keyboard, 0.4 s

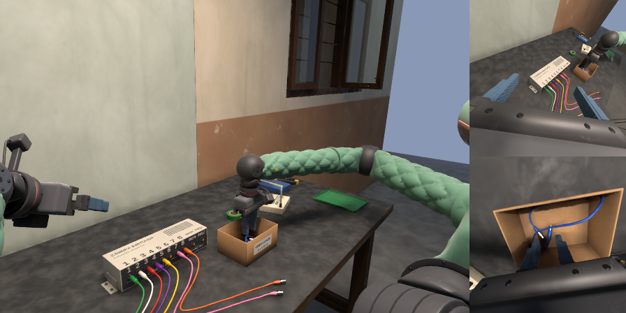R 52 484 887, 0 100 0, -61 0 -79, 30. L -306 242 529, 11 50 86, 99 -2 -12, 110. Camera 545, 0 26 97, 100 -1 0

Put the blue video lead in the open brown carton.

R> d10 r89 s6 z30
